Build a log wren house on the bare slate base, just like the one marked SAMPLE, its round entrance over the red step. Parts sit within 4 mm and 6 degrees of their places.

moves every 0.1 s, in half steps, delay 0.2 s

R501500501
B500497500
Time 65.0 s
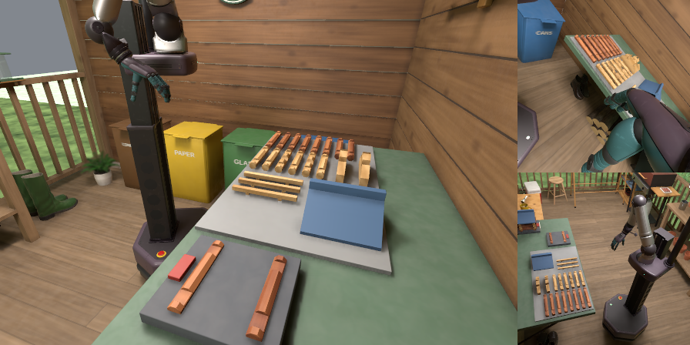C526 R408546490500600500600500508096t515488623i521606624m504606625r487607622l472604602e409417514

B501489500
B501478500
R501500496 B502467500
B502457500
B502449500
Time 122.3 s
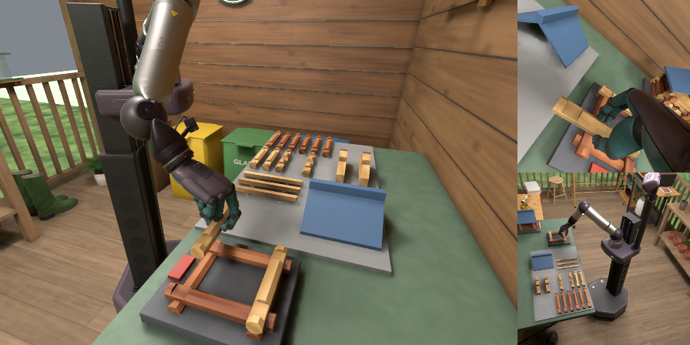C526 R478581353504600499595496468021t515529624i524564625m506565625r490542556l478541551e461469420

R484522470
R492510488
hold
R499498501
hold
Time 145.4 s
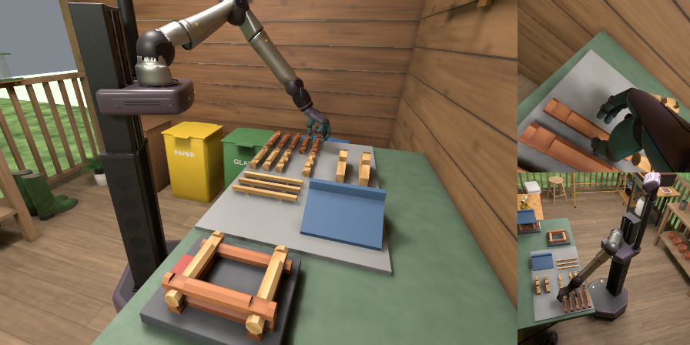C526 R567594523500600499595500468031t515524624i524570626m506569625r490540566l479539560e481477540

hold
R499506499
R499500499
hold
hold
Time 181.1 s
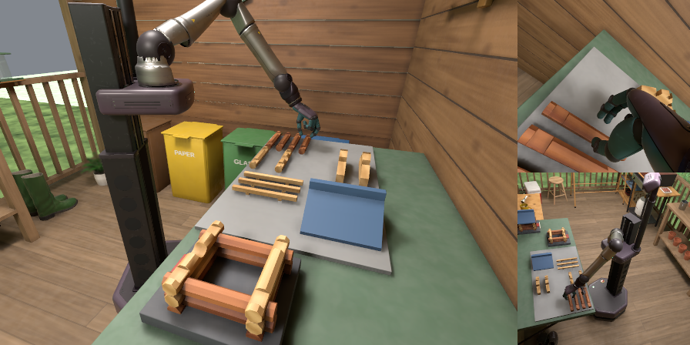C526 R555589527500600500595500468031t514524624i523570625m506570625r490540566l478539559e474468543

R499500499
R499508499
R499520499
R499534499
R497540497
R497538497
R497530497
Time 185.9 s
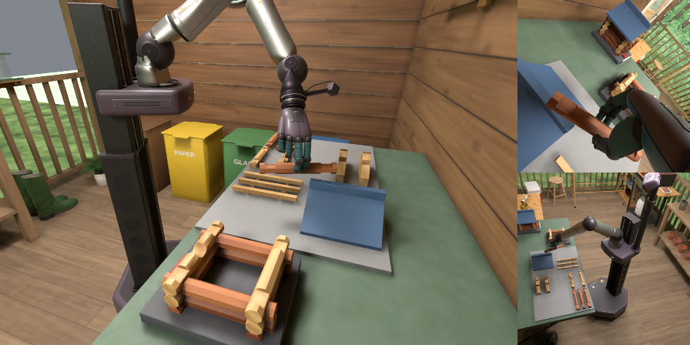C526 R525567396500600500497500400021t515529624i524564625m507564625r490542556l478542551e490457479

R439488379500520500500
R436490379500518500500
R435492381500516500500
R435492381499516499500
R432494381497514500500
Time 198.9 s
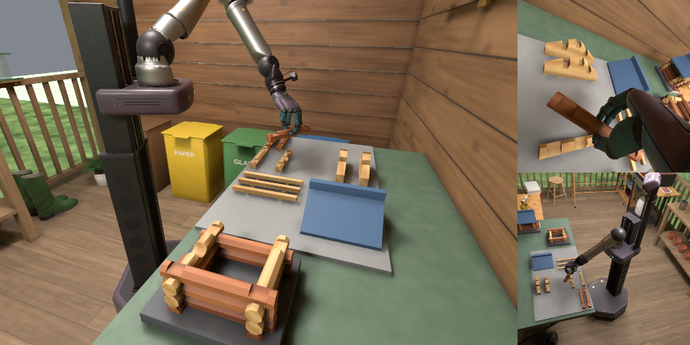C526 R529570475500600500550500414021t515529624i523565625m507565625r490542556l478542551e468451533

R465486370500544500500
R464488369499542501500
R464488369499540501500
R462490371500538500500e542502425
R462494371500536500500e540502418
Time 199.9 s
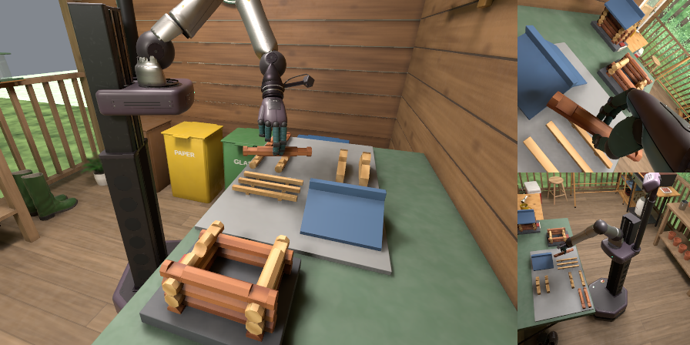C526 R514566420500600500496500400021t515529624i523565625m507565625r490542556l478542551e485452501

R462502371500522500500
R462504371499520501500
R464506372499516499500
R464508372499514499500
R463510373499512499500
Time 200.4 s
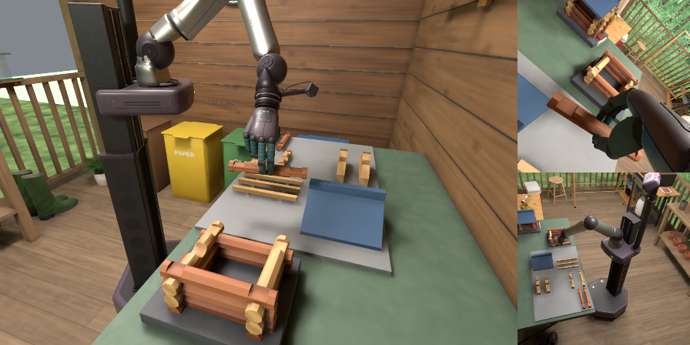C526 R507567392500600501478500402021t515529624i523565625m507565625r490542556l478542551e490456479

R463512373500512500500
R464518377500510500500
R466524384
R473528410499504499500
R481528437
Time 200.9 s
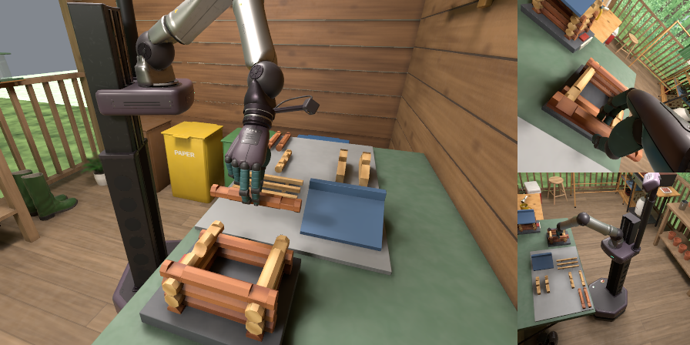C526 R499570364500600501469501405021t515529624i523565625m507565625r490542556l478542551e488464455

R488518468
R494508489
hold
hold
hold
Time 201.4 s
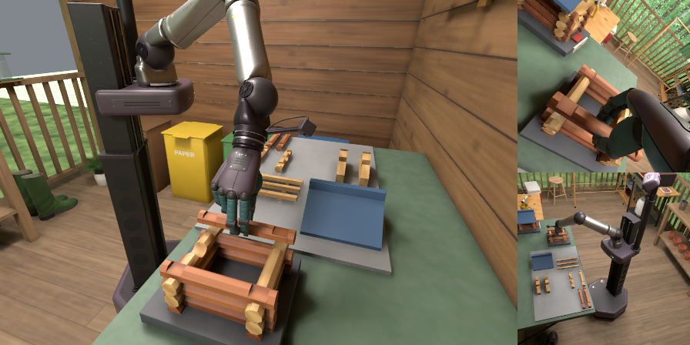C526 R496575352500600500468500405021t515529624i523565625m507565625r490542556l478542551e488469448

hold
R497498503t500520493i499491497m499488495r500501500
R498498506
hold
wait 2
R499504501500502503500
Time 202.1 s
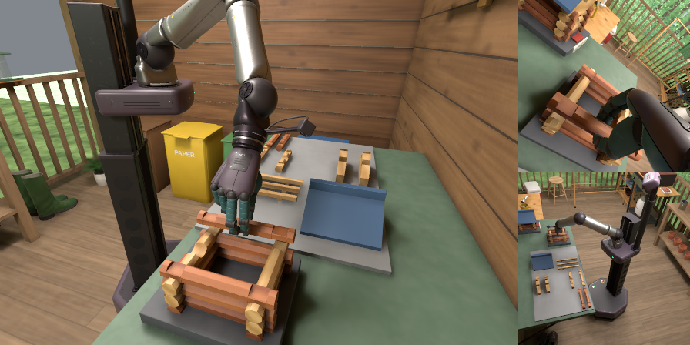C526 R496575353500600500468500405021t515529624i523565625m506565625r490543556l478542551e488469448

R499510501
R500518503
R499522501500500503500
R497522503
R495520503
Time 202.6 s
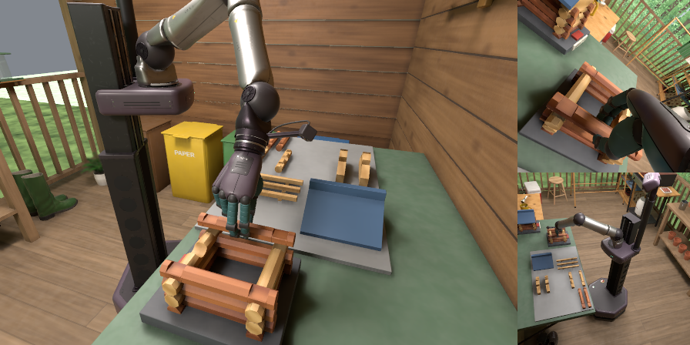C526 R496579353498600501468500405021t515529624i523565625m506565625r490543556l478542551e489472448

R496512502
hold
hold
R497500503t501516496i500494499m499491497
Rt500505499i500498500m500497499
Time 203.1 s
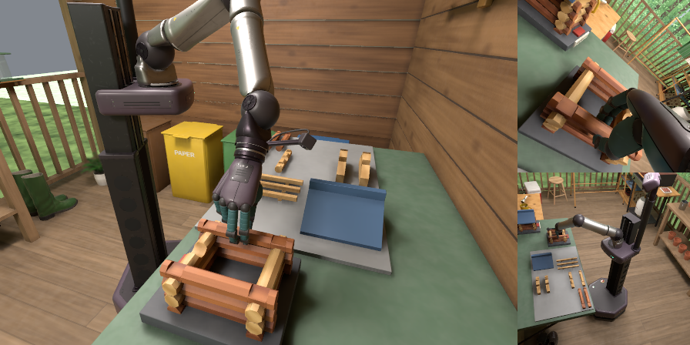C526 R496581353498600501468500405021t515529624i523564625m506564625r490543556l478542551e490474448

Rt500499500i500501500m500501500
Rt500497500i500503500m500503500
Rt500497500i500504500m500504500
hold
Rt500498500i500501500m500502500r500499502l500499501
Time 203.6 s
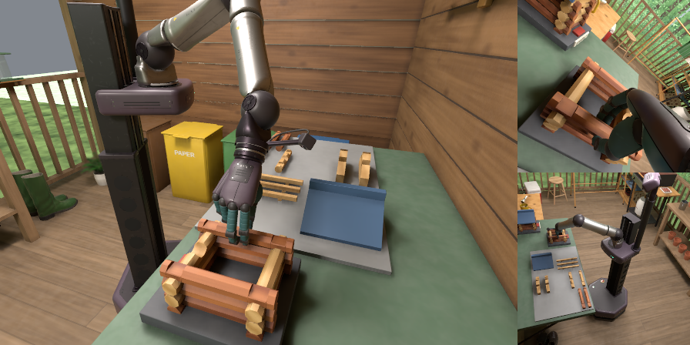C526 R496581353498600501468500405028t515525624i524568625m506568625r490543556l478542551e490474448

Rr500498503l500499504
R497494500i500501500r501497505l500499503
R497478500r500499506l501499505
R499458504499498499500
R507438517499494499500r500500504l500500503
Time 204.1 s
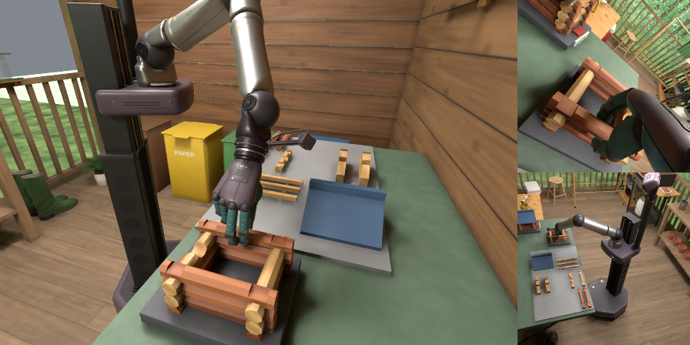C526 R496580353498600501468500405031t514524624i524570625m506569625r490540561l478540555e490473448

R518432534500486500500l500500502
R534450562500474500500r500500502
R544476587500464500500r500500501
R549498605499458499500l501500501
R546508611499456499500
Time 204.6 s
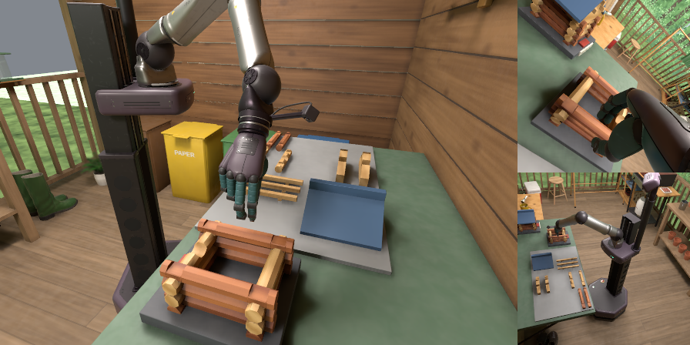C526 R501570362498600500481500402031t514524624i524570625m506569625r490540566l478540558e487462457

R541512614500456497500l500499501
R537512615501456499500
R533512617501454499500
R530512620499454499500
R525514623499454499500
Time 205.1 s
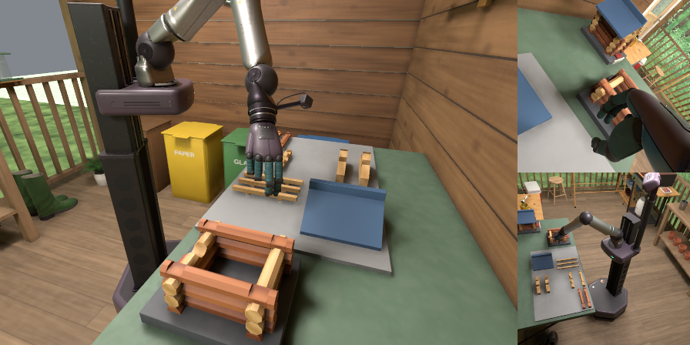C526 R511572390499600499519499402031t514524624i524570625m506569625r490540566l478539560e487454471

R522516626499456499500
R516516627501456499500
R513516627501456499500e497494572
R509516628501458499500e498498578
R505516630499458499500e497502582
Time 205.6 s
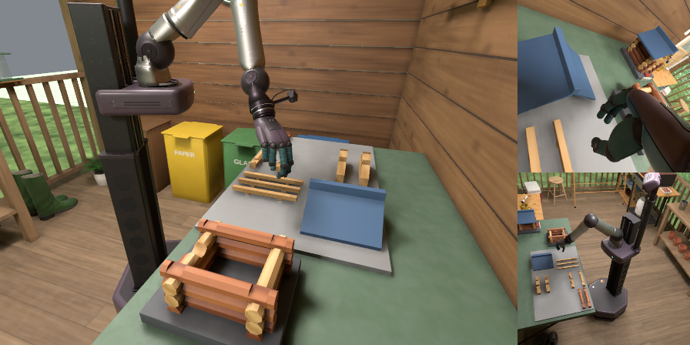C526 R516576417501600498551498414031t514524624i524570625m506569625r490540566l478539560e486451486

R501516632499460499500e494502580
R495516629501460499500e491504580
R491518628501462499500e488508580
R486518627501462499500e484510582
R481518627500464500500
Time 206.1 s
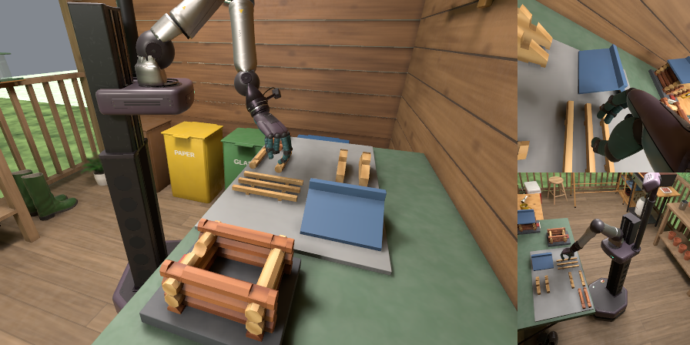C526 R516580447503600498574497433031t515524624i524570625m506569625r490540566l478539560e485452505

R476518626500464500500
R471520624500466500500
R466522622501466499500
R460524617501468499500
R458524607501472499500e460530587
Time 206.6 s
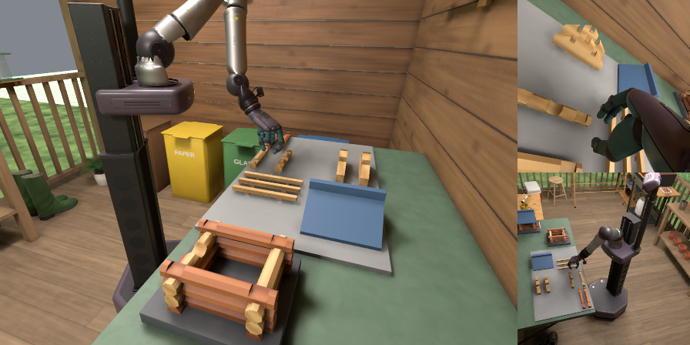C526 R512584472503600498588496453031t515524624i524570625m506569625r490540566l478539560e479456524

R463524587500478500500e465530576
R471522563500484500500e474528557
R481514534e488516529
Re495508512
hold
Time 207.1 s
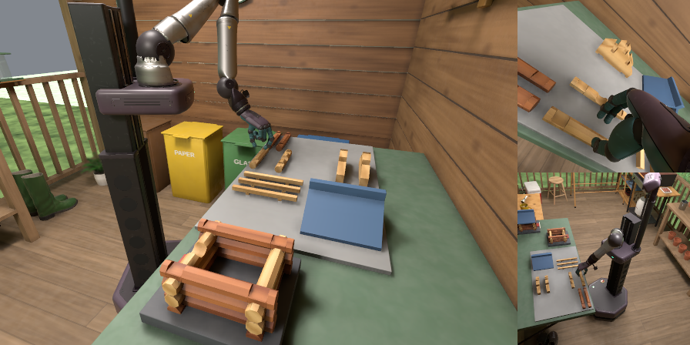C526 R505589490504600498595496468031t515524624i524570625m506569625r490540566l478539560e472462539

hold
hold
hold
R498500496
R500500494
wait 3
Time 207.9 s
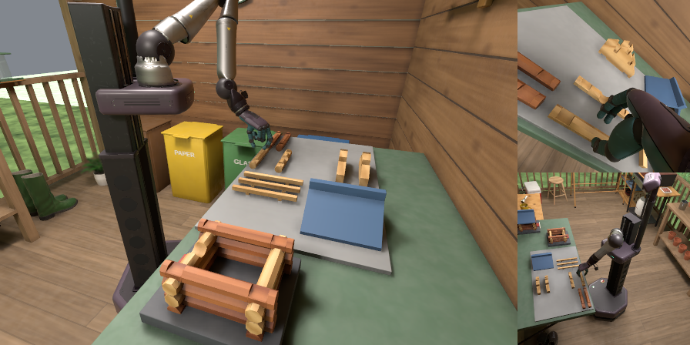C526 R504589490504600499595496468031t515524624i524570625m506569625r490540566l478539560e473462539

hold
R500510497
R500524497
R500536497
R500540497
R500538497
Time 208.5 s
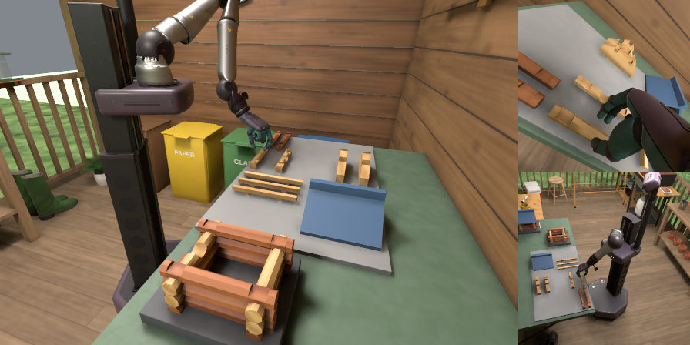C526 R505591490504600499595496468031t515524624i524570625m506569625r490540566l478539560e475466540

R499530499
R497518497
hold
hold
hold
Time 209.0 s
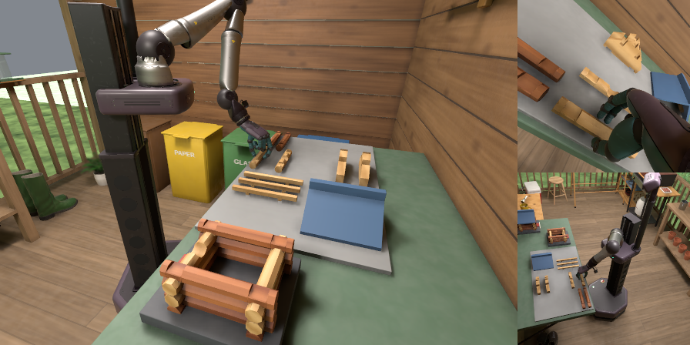C526 R505598490504600499595496468031t515524624i524570625m506569625r490540566l478539560e479473541

Rt500505500i500495500m500495500
hold
Ri500495500m500495500
Rt500499500i500495500m500499500
Rt501507498i499497499m500496498l501500499
Rt502516496i499494498m500493497r500500497l501501497
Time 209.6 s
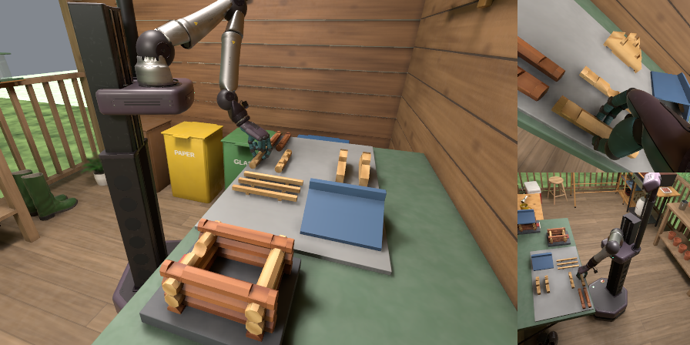C526 R505598490504600499595496468024t515527625i524566626m506566626r490540566l478539560e479473541

R500496497t503523493i498492497m500490496
R504480490i499491497r500500497l501500497
R507462477t502521493i499489497m499490496r500500497l501500498
R517446448l500500498
R526440419r500500497l500500498
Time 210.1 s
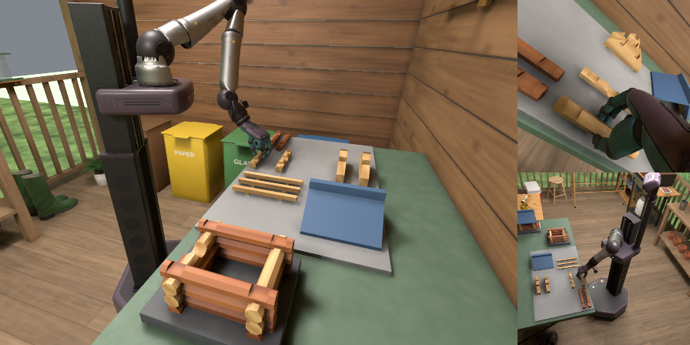C526 R505597489504600499595496468021t515529624i524565625m507565625r490540563l479539556e478470539

R532442392e532444395
R532450379r500501497l500501498
R530456372
R527460369
R524464367r499501498l500501498e521476383
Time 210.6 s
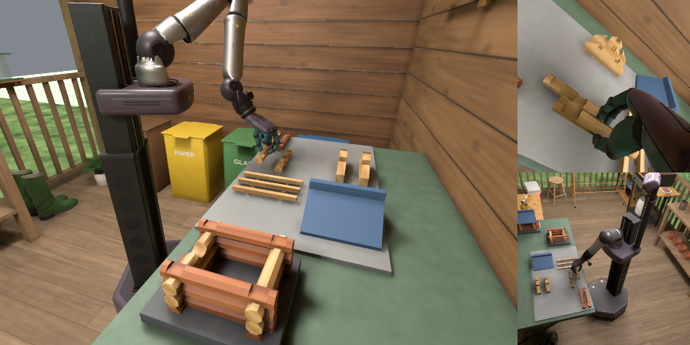C526 R511585470504600499595496468021t515529624i524565625m506565625r490541559l479540553e485458516

R522468367e515484390
R517472366e512490393
R513474365r500502499e506494393
R509474363e504500399
R506476364e501506405
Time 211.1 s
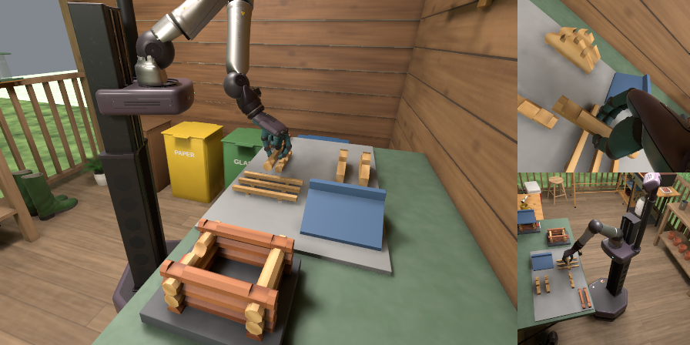C526 R517578440504600499595496468021t515529624i524565625m506565625r490542556l478541551e488453491

R503476364e501512408
R500478364e500516409
R497480364e500522412
R495482364e500530415
R492482364e499536416
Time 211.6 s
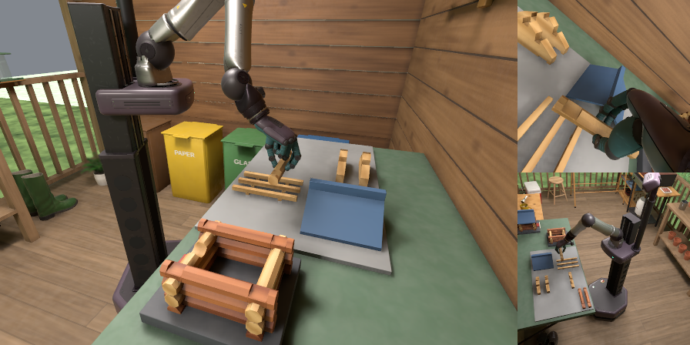C526 R518573410504600499595496468021t515529624i524565625m506565625r490543556l478541551e488456471

R489482365499500499500
R485482366
R482484366
R479486367
R478488365
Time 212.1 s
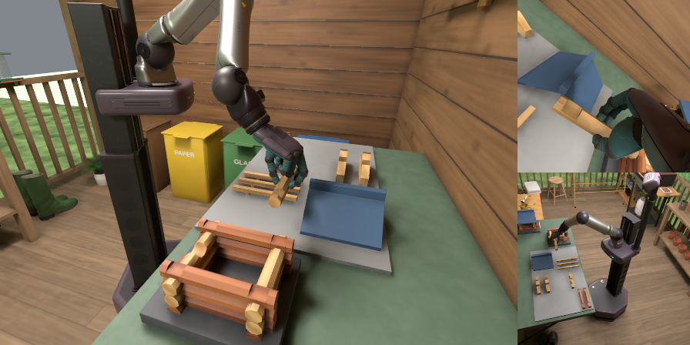C526 R516569377504600499595496468021t515529624i524565625m506565625r490543556l478541551e487464452

R473490367t501520494
R472494369
R470500372
R470508380
R473518407
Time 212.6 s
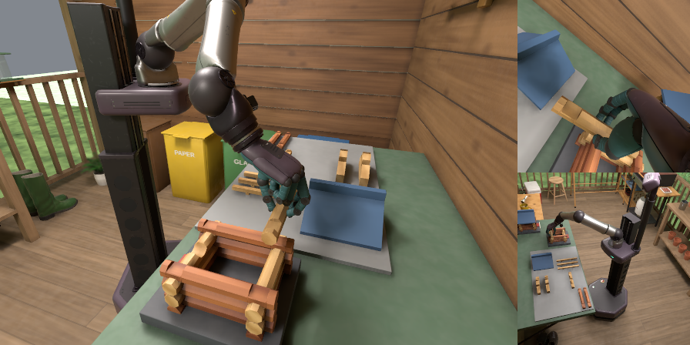C526 R511568347504600499595496468021t514529624i524564625m506565625r490543556l478541551e480478431

R481524437
R488518468
R495508488
hold
hold
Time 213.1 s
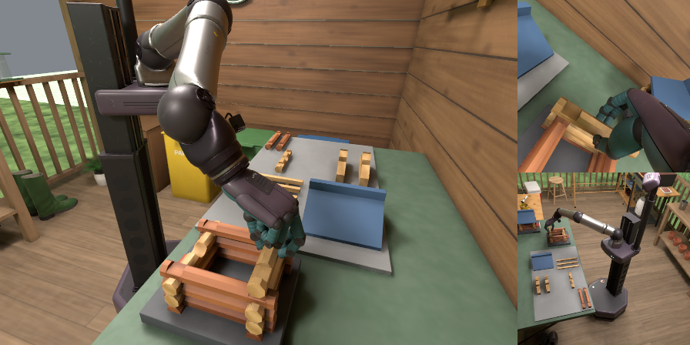C526 R507572333504600499595496468021t514529624i524564625m506565625r490543556l478541551e474489421

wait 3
R497496503
hold
R497496503
R497496503
hold
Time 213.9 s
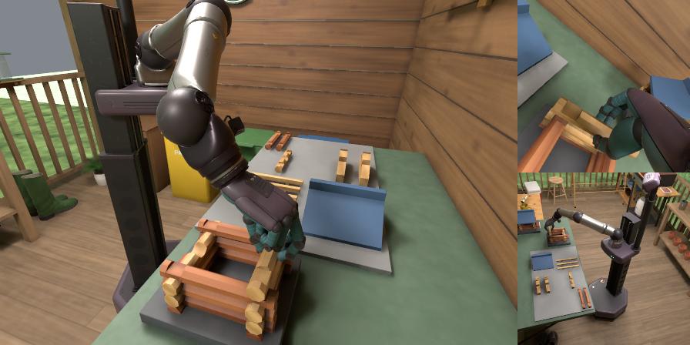C526 R507572333504600498595496468021t514529624i524564625m506565625r490543556l478541551e474488421

hold
R497504503500502500500
R499512504501504501500
R499520504
R499522504
R497522503
R497520503
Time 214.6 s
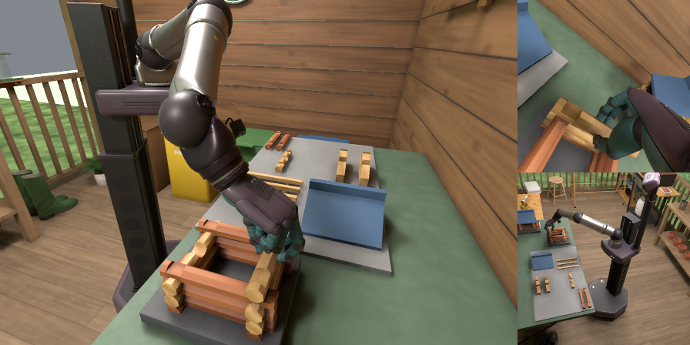C526 R507575333503600499594497466021t514529624i524564625m506565625r490543556l478541551e474490421

hold
R499504501
hold
hold
hold
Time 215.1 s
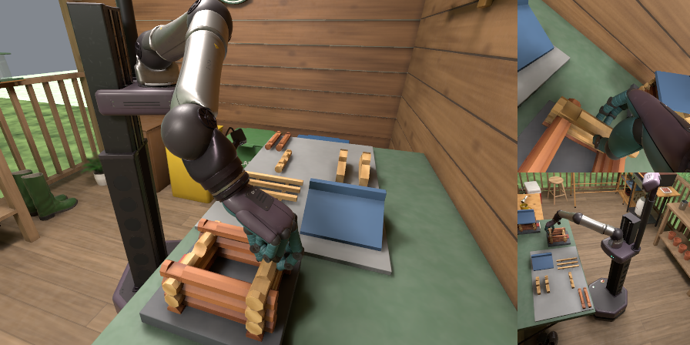C526 R507578334503600499594497466021t514529624i524564625m506565625r490543556l478541551e474491420

Rt502516496i498492498m500493498
Rt501505499i499497499m500498499
Rt500499500i500501500m500501500
Rt500497500i501503500m500503500
Rt500496500i501504500m500504500
Ri500503500
Ri500502500r500499502l500499501
Rr500497503l500499503
R497494503t501500500r500498507
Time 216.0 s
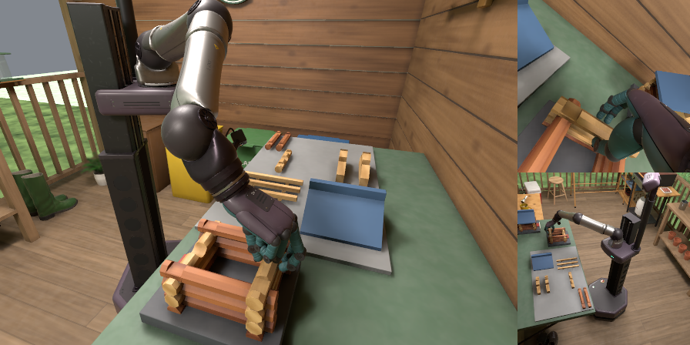C526 R507578333503600499594497466031t514524624i524569625m506570625r490543557l478541551e474491420

R497478503r500500505l501499506
R500458506r500500503l501499504
R510436525r500500502l500500503
R522426551r500500502l500500502
R538436581r500500502
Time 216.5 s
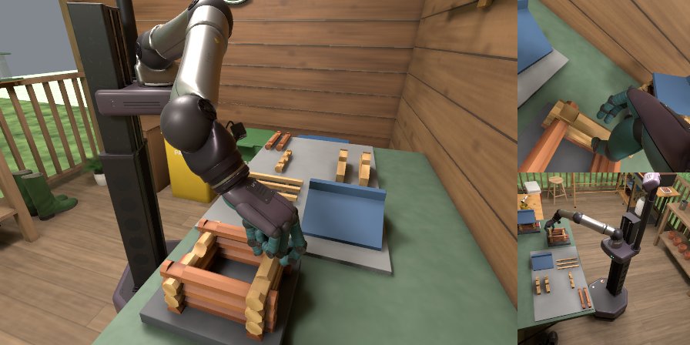C526 R508572334503600499594497466031t515524624i524569625m506570625r490541563l479539557e475487422

R545456604r500500502
R548480618l501500501
R546492623r500499501
R542502625500498500500
R537508627
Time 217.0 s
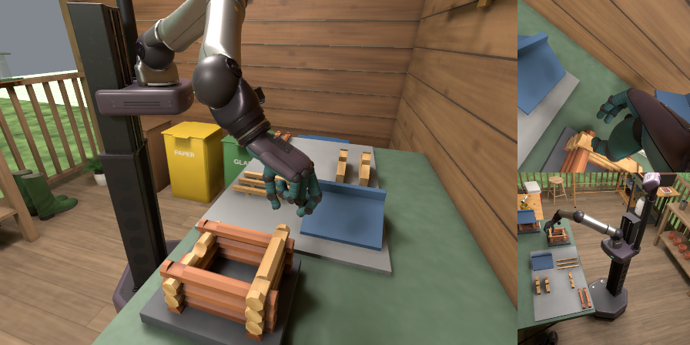C526 R519563359504600499594496466031t515524624i524569625m506570625r490540566l479539559e484472440

R535512627
R532516630
R529518630
R525518629
R522520629e508474582
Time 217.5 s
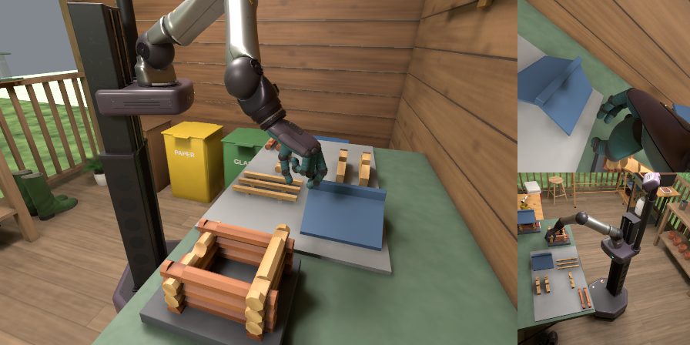C526 R526566384504600499594496467031t515524624i524569625m506570625r490540566l479539559e489462459

R519520629e505478582
R514522630500498500500e503482581
R511522630e501482581
R507524631e499488582
R505524630e498492587
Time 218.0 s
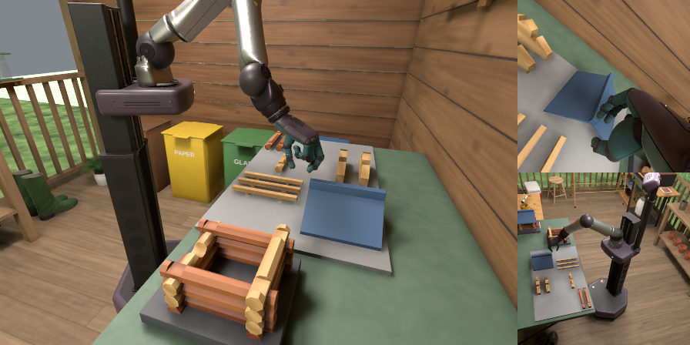C526 R530571413504600498594496467031t515524624i524569625m506570625r490540566l479539559e490456478

R501526629e497498588
R496528628e496502592
R491530628e495508597
R488530628e491514601
R485530626e487520606
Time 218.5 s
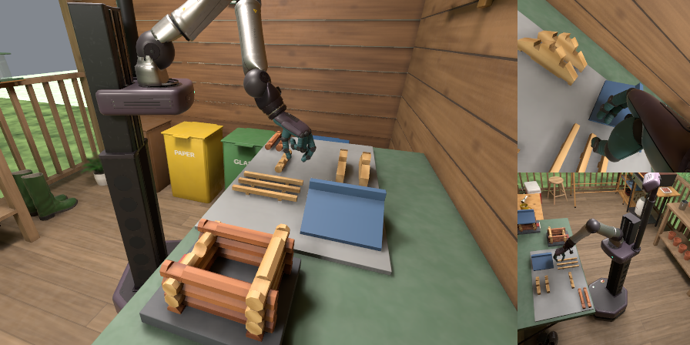C526 R531578444504600498595496468031t515524624i524569625m506570625r490540566l479539559e489456498

R482532626e481524609
R479534620e475530609
R476536612
R477534589500498500500
R481528563
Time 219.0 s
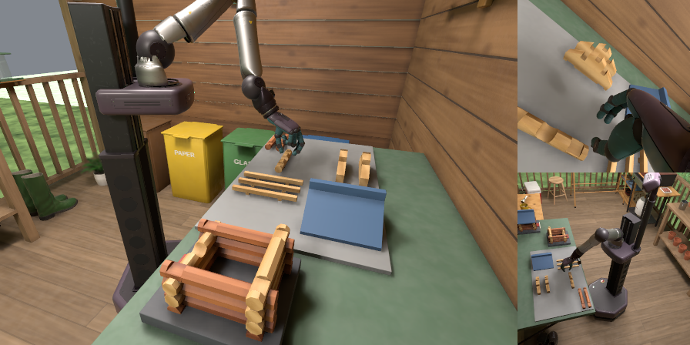C526 R527586471504600498595496468031t515524624i524569625m506570625r490540566l479539559e485461522

R488518535
hold
hold
hold
hold
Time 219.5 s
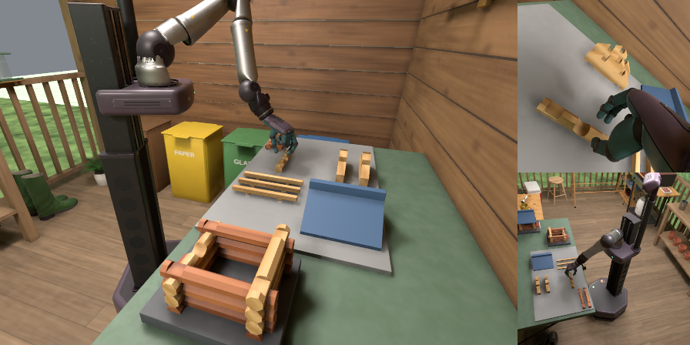C526 R525589478504600498595496468031t515524624i524569625m506570625r490540566l479539559e482465530

hold
R500500497
hold
R498500496
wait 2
R501512490502500504500
R502524486503500505500
R502534483503500505500
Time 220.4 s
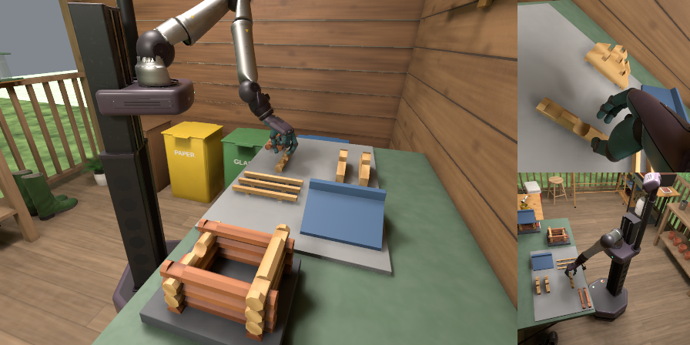C526 R525589477503600499595496469031t515524624i524569625m506570625r490540566l479539559e483465529

R502536489502500504500
R507524493
R514510493
R519498490
R523492489
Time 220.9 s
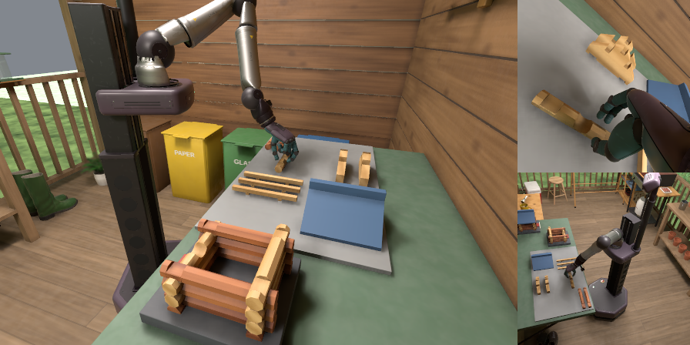C526 R527595475500600500595500468031t515524624i524569625m506570625r490540566l479539559e488470525

R529492488
R533494487e507496483
R536496486e509500481
R537496485e510500480
R529494488
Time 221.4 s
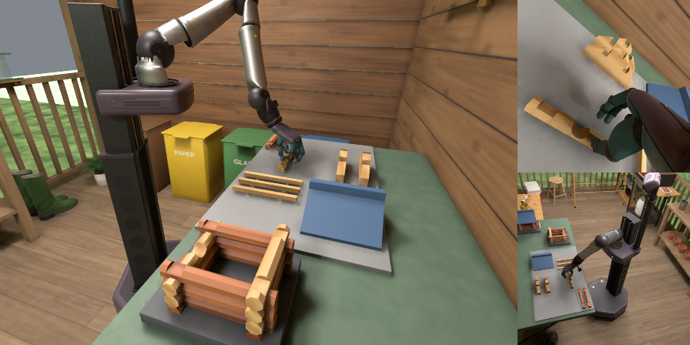C526 R533594473500600500595500468033t515522625i524569625m506570625r490540566l479539559e489468521

R514492493
R492492501
R473496506
R464510511
R465518509
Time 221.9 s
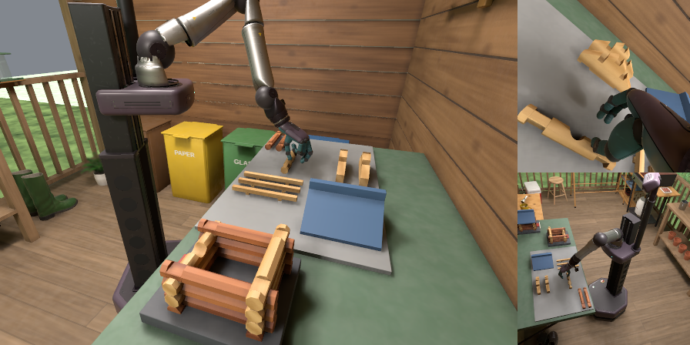C526 R536593472500600500595500468031t515524624i524569625m506570625r490540566l479539559e489467520

R482516505
R501506496
R515498492
R523494489
R529492488
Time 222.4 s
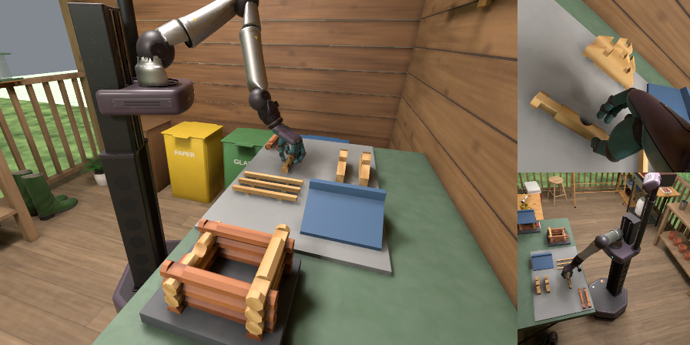C526 R532595473500600500595500468031t515524624i524569625m506570625r490540566l479539559e490469522

R532494488
R536496486
R537496485
R530494487
R514492493
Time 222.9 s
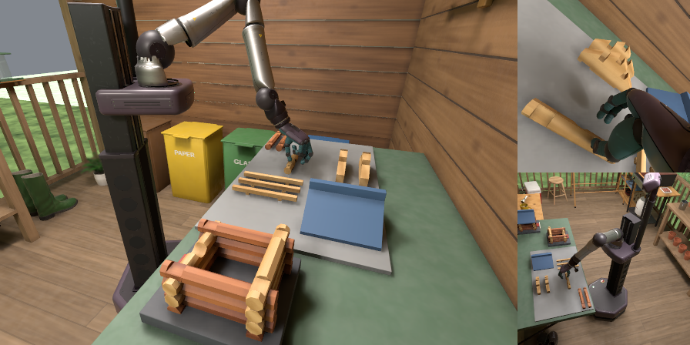C526 R540594470500600500595500468033t515522624i524569625m506570625r490540566l479539559e491467516

R492484503500500497500
R474478514500500494500e480494538
R463476521498500493500e475496553
R464478522498500493500
R474484514
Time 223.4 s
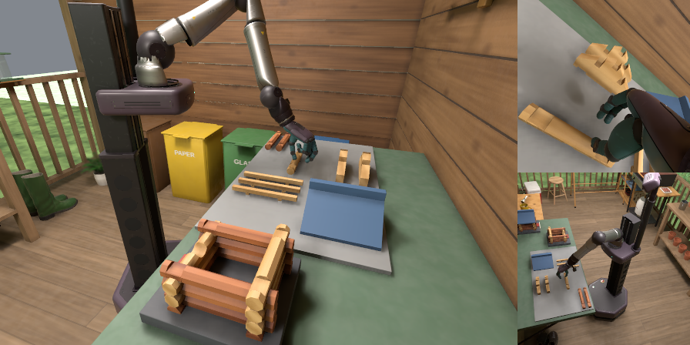C526 R540591471502600500595498468031t515524624i524569625m506570625r490540566l479539559e489466520

hold
hold
hold
R497510497
R496524499
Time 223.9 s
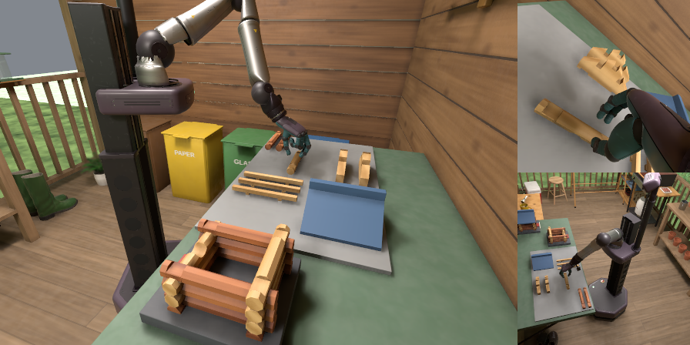C526 R536589473504600499595496468031t515524624i524569625m506570625r490540566l479539559e487465523

R497536500
R499542499
R499538499
R497530497
R499518499
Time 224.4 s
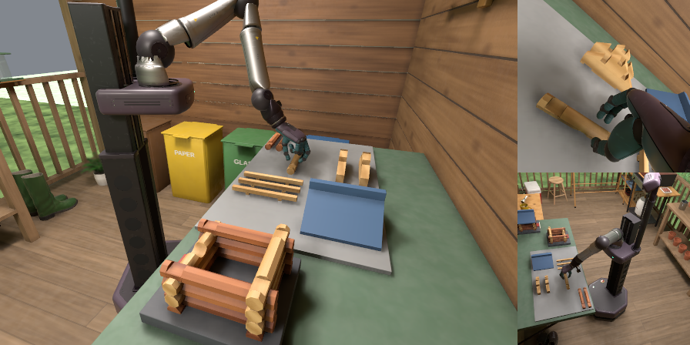C526 R536596474504600499595496468031t515524624i524569625m506570625r490540566l479539559e490472525

hold
hold
hold
Rt500505500i500494500m500495500
hold
Rt500505500i499494500m500495500
